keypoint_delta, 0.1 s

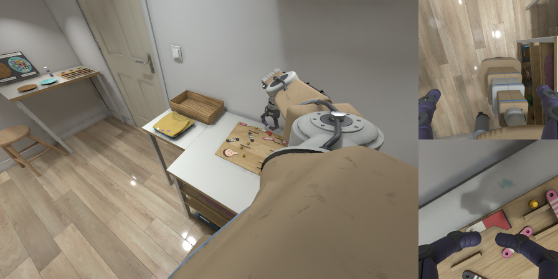R 349 537 636, 12 99 6, 45 0 -89, 16, tips 0 -17 130, 0 16 131. L -375 175 41, 0 100 0, 64 0 77, 126, tips 0 75 146, 0 -74 147. Base. Head -50 45. Camera 584, 0 71 70, 100 0 0

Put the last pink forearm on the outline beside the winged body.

R500500501498501504502501496t500499500i500501500 L499500500 B535503527 E501500
